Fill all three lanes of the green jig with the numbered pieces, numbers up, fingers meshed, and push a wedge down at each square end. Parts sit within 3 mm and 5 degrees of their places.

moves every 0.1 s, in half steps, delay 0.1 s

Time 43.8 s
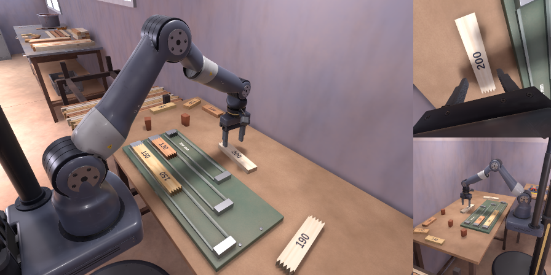C533 R529635446500600500415500448068e477527399

R498548499
R500532500
R498514499
hold
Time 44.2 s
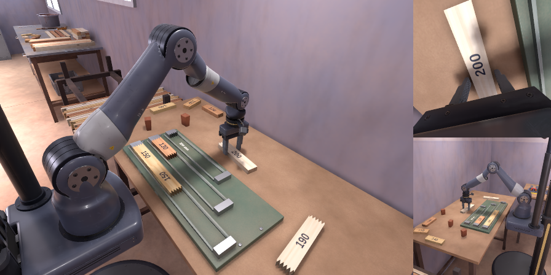C533 R529645446500600500415500448057e480532402

hold
R501498498500500500460
R501498498500500500460
R500498497500500500460
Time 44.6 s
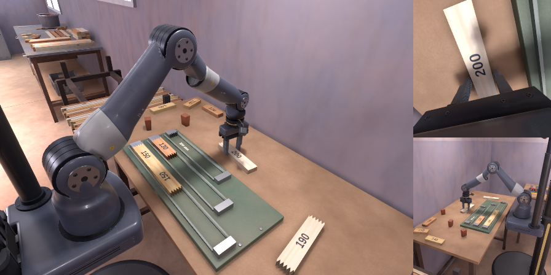C533 R529645446500600500415500448047e480532402

R498498499500500500490
R498498499500500500490
R498498499500500500490
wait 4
R500482497
R498462493
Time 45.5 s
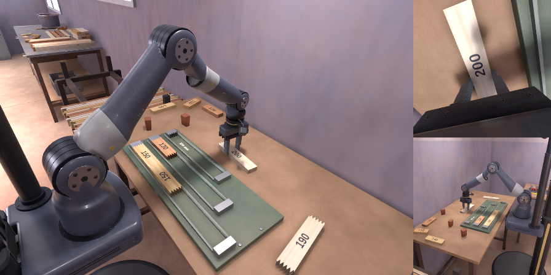C533 R529645446500600500415500448044e480532402

R489442479
R479434459
R469442438500498500500
R461458422500496500500
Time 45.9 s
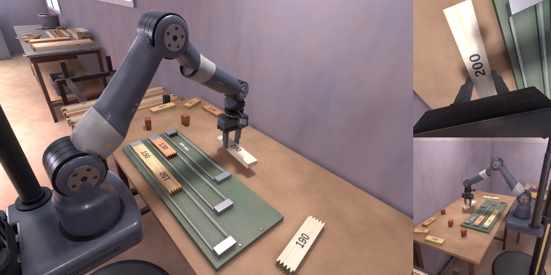C533 R526632440500600500415500448044e476524397

R456476413498496499500
R455486407497496500500
R455492407499496502500
R455496407
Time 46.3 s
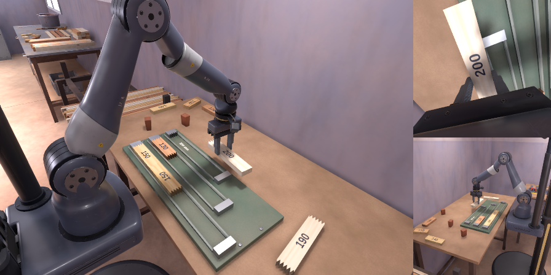C533 R517628421500600500416500445044e467513385

R453500406500496500500
R453500406
R452498408497496500500
R452498405
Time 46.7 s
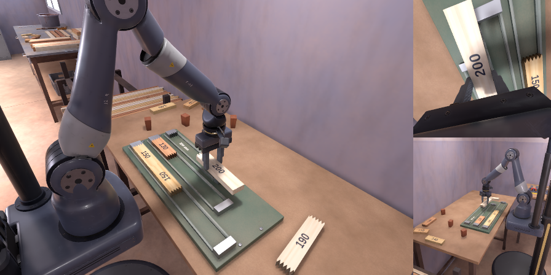C533 R507627400500600501418501443044e459506373

R453500406500498500500
R455504407500496500500
R455506410497496500500
R459510418
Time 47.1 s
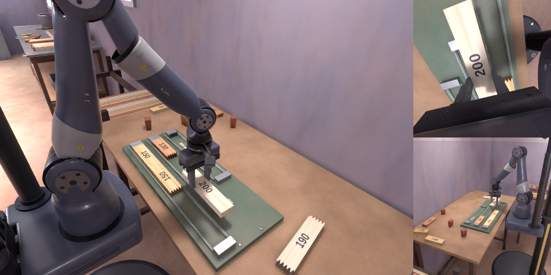C533 R496628380500600501420501441044e450501363

R469516438499498502500
R482516461
R493510482
hold
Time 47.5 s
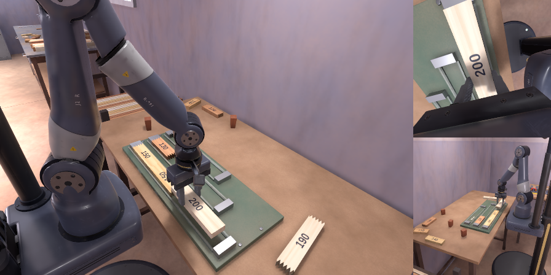C533 R491631368500600500420500440044e448500359

hold
hold
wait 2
R503500500
R503502500
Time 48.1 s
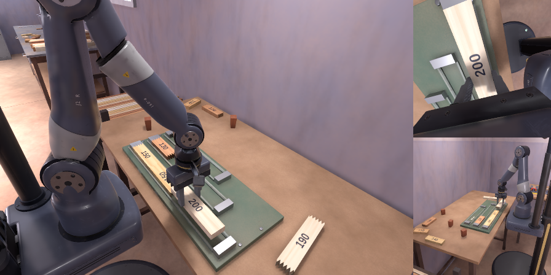C533 R491631368500600500420500440044e448500359

hold
hold
hold
R500516503
R501532506
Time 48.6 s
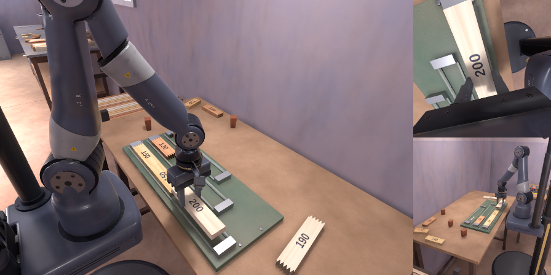C533 R491632368500600500420500440044e449500359

R498538506
R494532508500500497500
R490518513
R488504516
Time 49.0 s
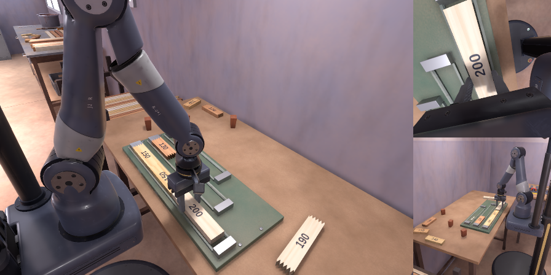C533 R491639369500600500420500440044e457503362

R489500511
R495500506502500501524
hold
R496500505
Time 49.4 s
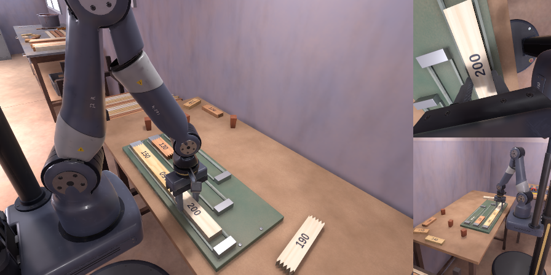C533 R489640371500600500420500440048e457503363

hold
hold
hold
hold
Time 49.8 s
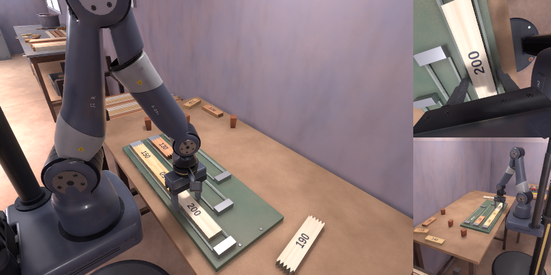C533 R488640372500600500420500440068e457503363

hold
R501480498
R508462496500504500500
R538458486500520500500
R571464476500536500500
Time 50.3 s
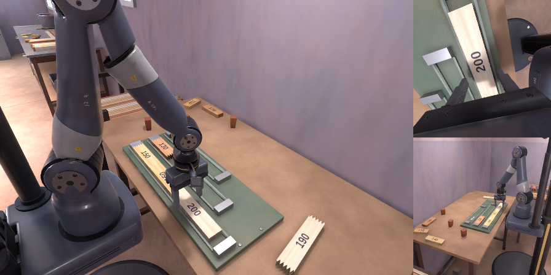C533 R490635372500600500418500442068e452501361

R592474472500544500500
R600486471500548500500
R602494470500550500500
R603496468498550499500
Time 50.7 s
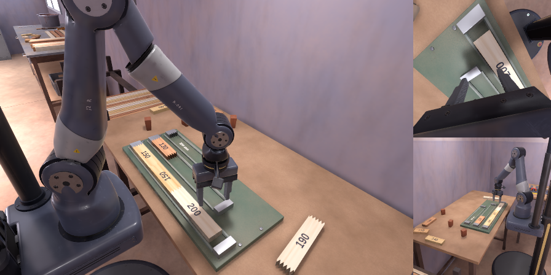C533 R511630366500600500404500473068e458503359

R603498468498550499500
R604500469500552500500
R604500469501550498500
R604500469500550497500
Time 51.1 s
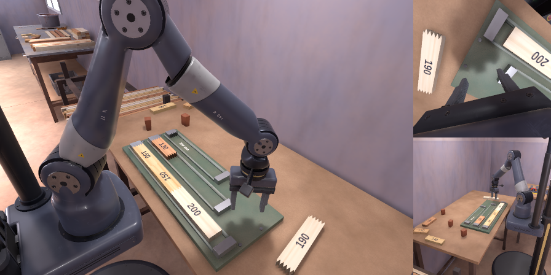C533 R534630359499600500401499512068e473510357

R603500468500552497500
R602498470498550499500
R599498470500548500500
R592500472501546498500
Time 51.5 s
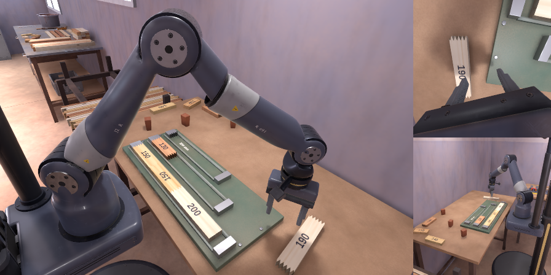C533 R558630353499600500413500549068e487520354

R571500479500536497500
R548498487500524497500
R523498493500512497500
R505498496
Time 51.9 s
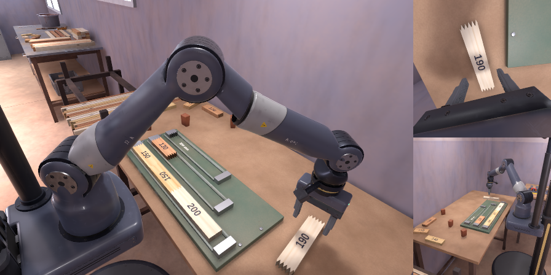C533 R572630349500600500428500569068e497530352

hold
R497498500500500500500
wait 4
R497498500
hold
hold
R499514504
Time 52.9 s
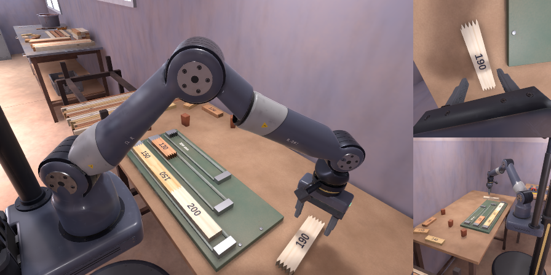C533 R572630349500600500428500569068e497531352

R500534507500498500500
R501550506
R500556503500500500489
R499548502
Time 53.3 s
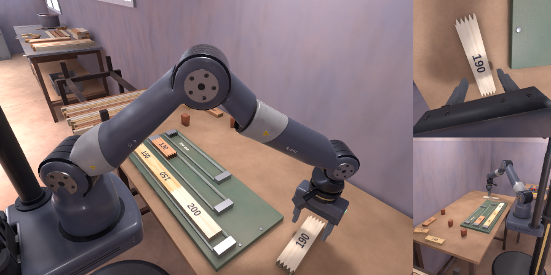C533 R572638350500600500427500569068e500534352

R498532499
R498514499
hold
hold
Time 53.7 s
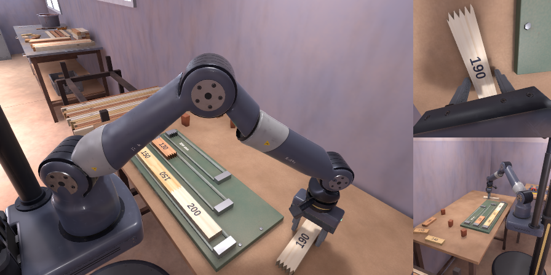C533 R572645350500600500428500569057e503538352

R500498500500500500460
R500498500500500500460
R497498500500500500460
R497498500500500500460
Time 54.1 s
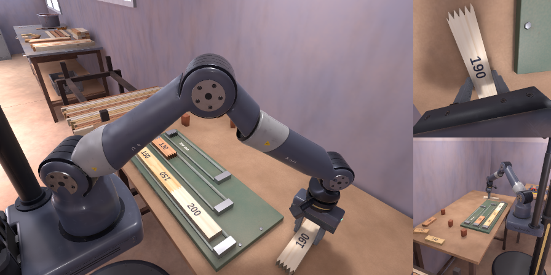C533 R572645350500600500428500569045e503538352

R498498499500500500490
R498498499500500500490
R498498499500500500490
hold
hold
R497498500
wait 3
R497480500
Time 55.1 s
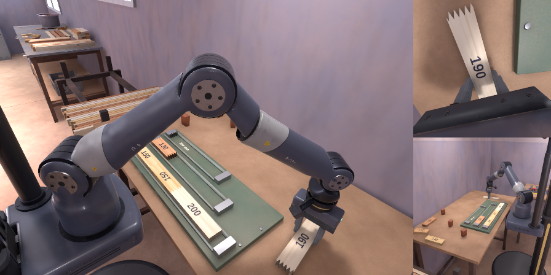C533 R572645350500600500428500569044e503538352

R495458504500498500500
R481440518498492499500
R468430536500486500500
R450442555500480500500
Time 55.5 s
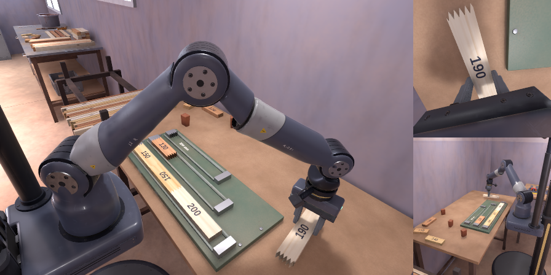C533 R570635353500600500425500566044e499533353

R438462568500474500500
R429478576500470500500
R426486580500470500500
R428494581500470503500
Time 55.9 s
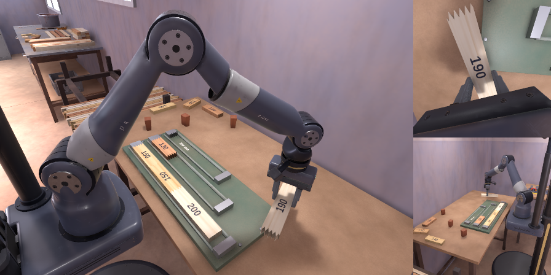C533 R556628368501600500413501549044e488521360

R428498581500468503500
R426500580500468500500
R426498580500468500500
R428498581502468501500
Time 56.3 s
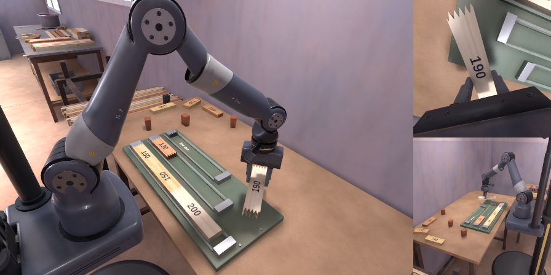C533 R540627386501600499404501527044e478514367

R428498581502470501500
R428498578502470501500
R426500580500468500500
R427500582500468500500
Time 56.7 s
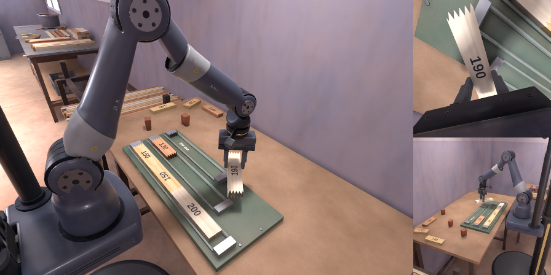C533 R524627403501600500400501503044e469511374

R428500581502470501500
R428498581502470501500
R429498579502468501500
R426498580500468503500
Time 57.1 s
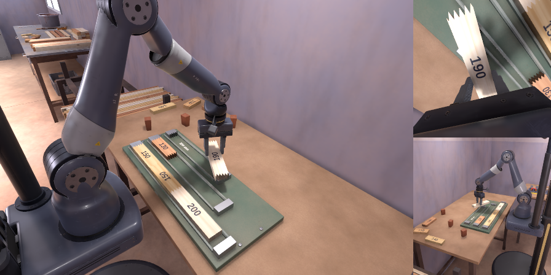C533 R507627421501600500402501479044e462509382

R426500580499470502500
R428500581500470500500
R428502581502468501500
R430504578502470501500
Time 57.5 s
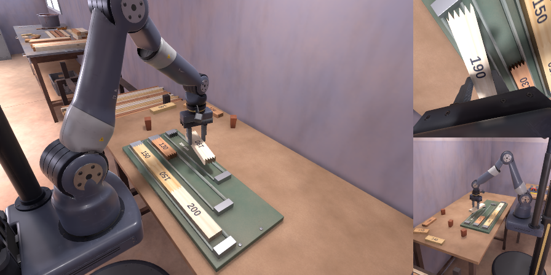C533 R491628439500600499410500456044e455510390

R436510570502472501500
R453514552502480501500
R470516532502488501500
R489510514500494500500
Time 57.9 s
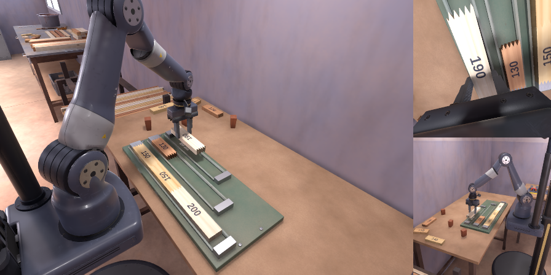C533 R479630453500600500420500441044e451512398

R498502503
hold
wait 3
R502498494
hold
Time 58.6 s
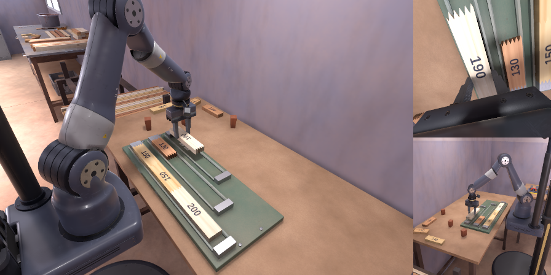C533 R478631454500600499421500439044e450513400

hold
R501500498
hold
R500500497
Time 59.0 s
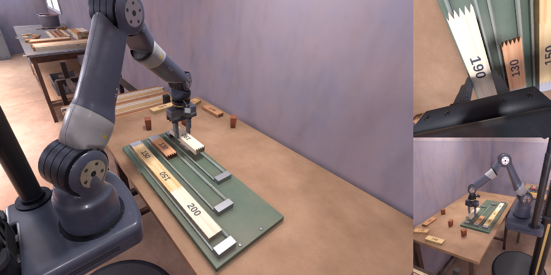C533 R478631453500600499421500439044e450513400

R500510493
R502522491503500500500
R502530491
R500532497
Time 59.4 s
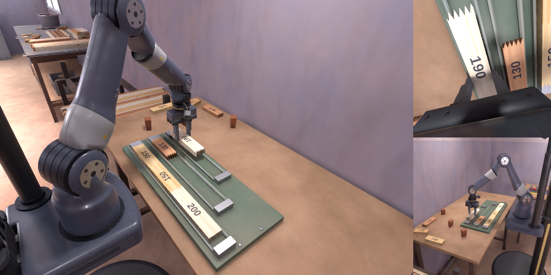C533 R478634453500600500421500439044e451514401

R495524504
R491514508
R491504511
R491500511
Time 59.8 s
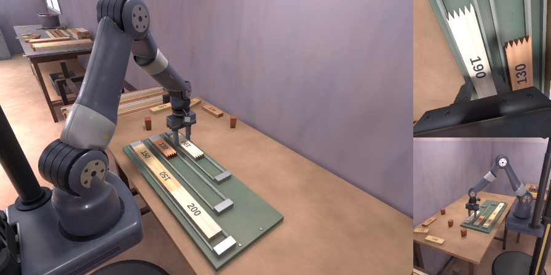C533 R477640453500600500420500439044e452517404

R491500508
R495500504500500500524
hold
hold
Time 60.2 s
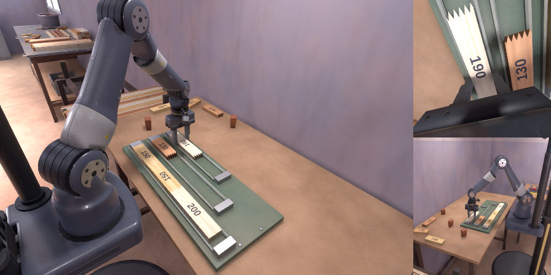C533 R476640455500600500420500439050e452517405

hold
hold
hold
R501482498
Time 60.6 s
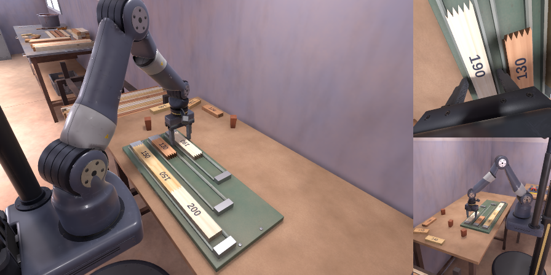C533 R476640456500600500421500439068e452517405

R506464502500494500500
R525456519498472499500
R545458540495450496500
R558470549496438495500
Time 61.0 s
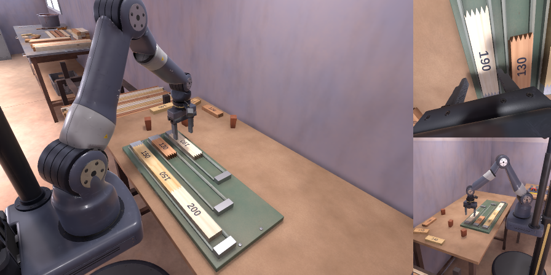C533 R480633459501600500430500428068e451516403

R563480553496432495500
R564486554498432493500
R563492556498432493500
R561494555498430493500
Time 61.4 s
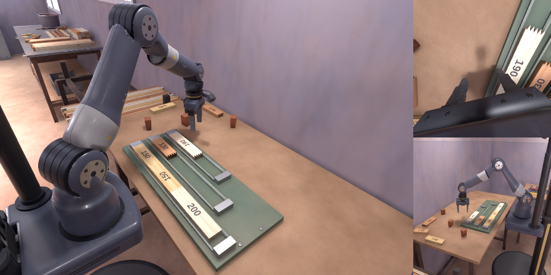C533 R493629472506600499475500403068e456522409

R561494555499432492500
R561494555500432493500
R560496556502432494500
R562496558503432492500
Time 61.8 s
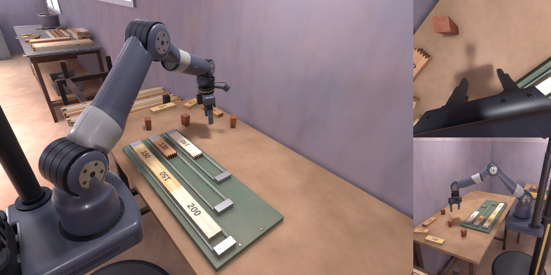C533 R507628485510599502527500404068e462531416

R562494558503432492500
R559494555505432494500
R554496551504436495500
R542496537504452495500
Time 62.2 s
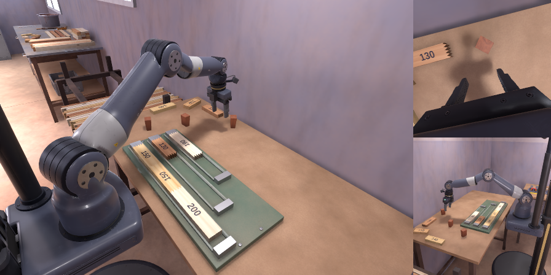C533 R520628498511599511571500430068e469544422

R526496525504468498500
R511496511503484500500
R504500501501496498500
R500498497
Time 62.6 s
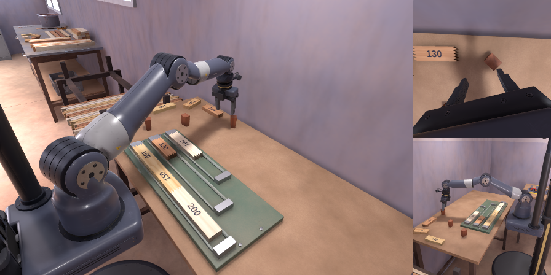C533 R525627503509598515584500446068e474554425

hold
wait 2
R500496497
R498496499
hold
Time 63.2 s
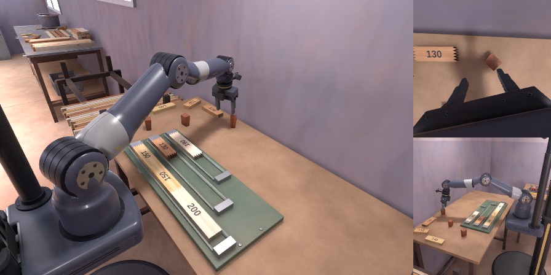C533 R525627503510598515584500446068e474554425

hold
hold
B500503500
B500511500
B500522500
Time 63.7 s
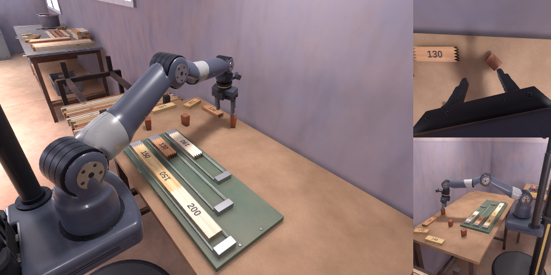C533 R525627504510598515584500446068e473554425

R497498500 B500534499
B500545499
B500552499
B500558500
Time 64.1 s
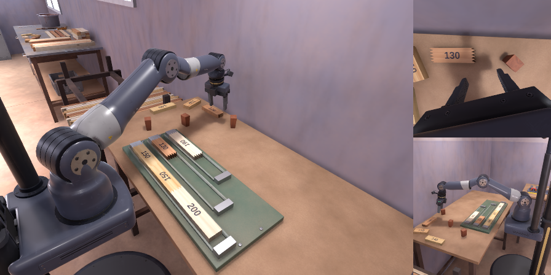C533 R515627517510598515584500446068e465554436

B500562500
B500563499
B500563499
B500559499
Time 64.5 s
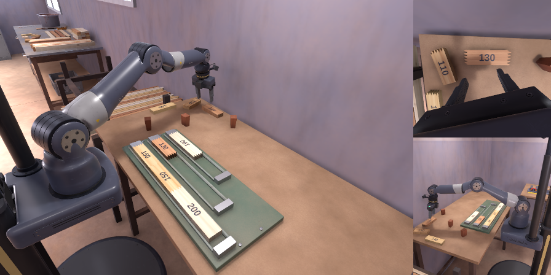C533 R498627539510598515584500445068e449554457

B500553499
B500546500
B500537500
B500527500
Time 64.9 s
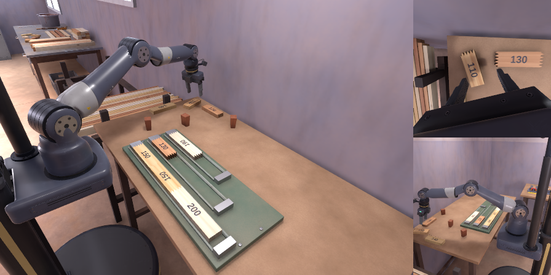C533 R485627556510598515584500445068e434554476

B500514500
hold
hold
hold
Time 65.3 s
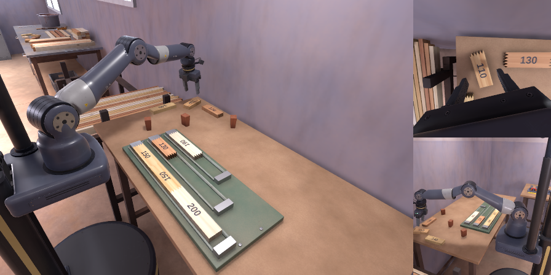C533 R482627560510598515584500445068e430554482

hold
hold
hold
R498510499
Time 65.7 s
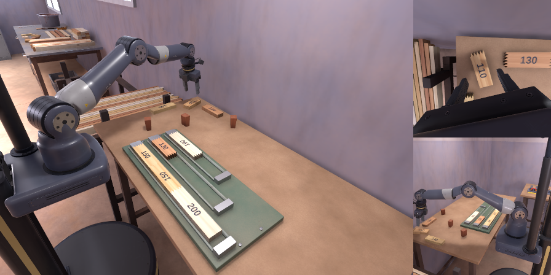C533 R482627560510598515584500445068e430554482

R496526502
R496542502
R496554502500502500497
R497552500
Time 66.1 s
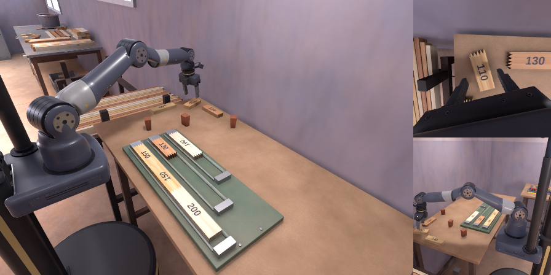C533 R481634561510598515584500445068e430556483

R498546499500500500492
R500532497
R500524497
R500512497
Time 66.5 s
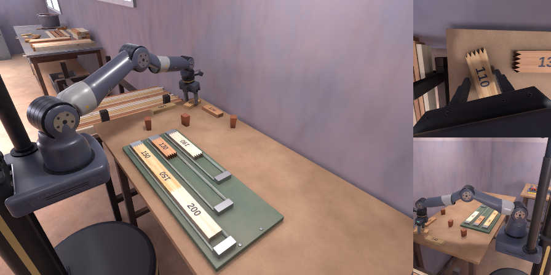C533 R481644561510598514583500445057e431561485

hold
hold
R500496497500500500460
R500498497500500500460
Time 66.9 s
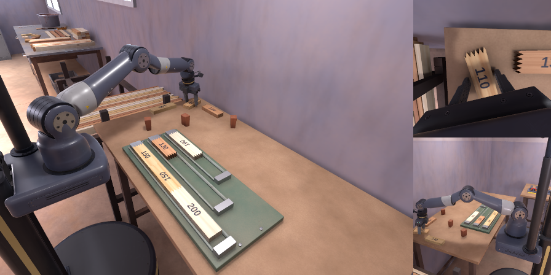C533 R481645561510598514583500445057e431562485

R500498497500500500460
R500498497500500500460
R500498497500500500490
R500498497500500500490
R500498497500500500490
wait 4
R500480497
R500460493500498500500
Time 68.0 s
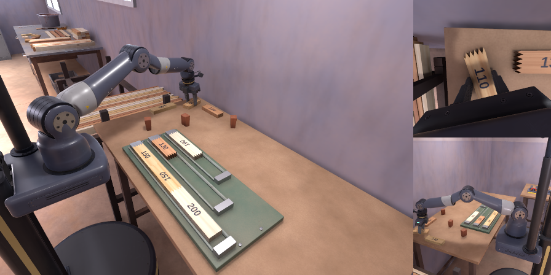C533 R481645561510598514583500445044e431562485

R503438477500494500500
R505430456500490500500
R509438432500484500500
R512458414500480500500
